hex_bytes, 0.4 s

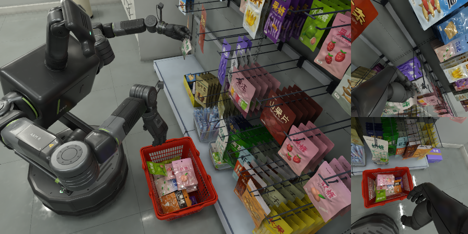R -88 727 607, -40 88 27, 79 48 -39, 45, tips 15 17 125, 21 76 125, 4 77 125, -13 77 121, -28 79 109. L 72 569 1100, 53 0 -85, -82 -24 -52, 0, tips 14 -38 125, 22 -49 125, 3 -49 126, -13 -47 122, -28 -49 110. Camera 1370, 1 72 69, 100 -1 0

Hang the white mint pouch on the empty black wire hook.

80080080080080080088B8008008008008008008008008008008008008008008008327B4821800800800FFD800800800800800800800800800800800800800800800
